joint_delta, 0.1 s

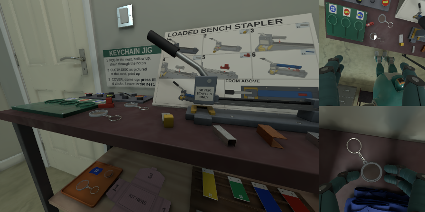R joints 119 81 -110 65 114 -69 92, 604 -484 3, 12 0 -99, 3 -100 1, 50, tips 0 -34 131, 12 33 131, -12 33 132. L joints 159 86 -94 111 -50 105 -29, 373 232 271, 0 0 -100, 0 -100 0, 126, tips 0 75 145, 12 -74 147, -12 -74 147. Torso joints 398. Base. Head 10 15. Camera 190 16 97, 95 16 -25, 17 -99 0

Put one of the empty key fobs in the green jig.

R500500500499501500499495t500504499i500496499m500496499 B500500500
